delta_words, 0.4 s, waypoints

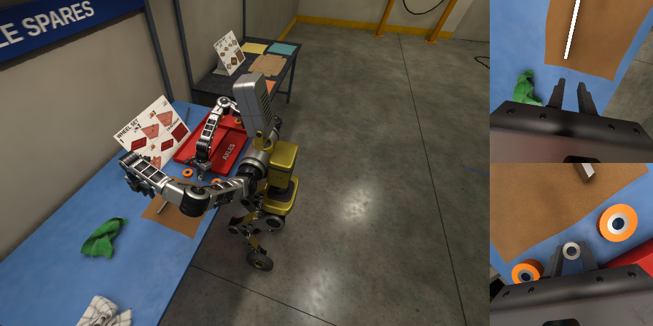R -247 986 796, -17 97 -19, -75 0 66, 31. L -410 802 552, 0 100 0, 94 0 -35, 25. Base. Camera 1005, 0 74 68, 100 0 0

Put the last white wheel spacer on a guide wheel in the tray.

R right 2 up 49 away 9 cw 1 close 6 L right 0 B500500500
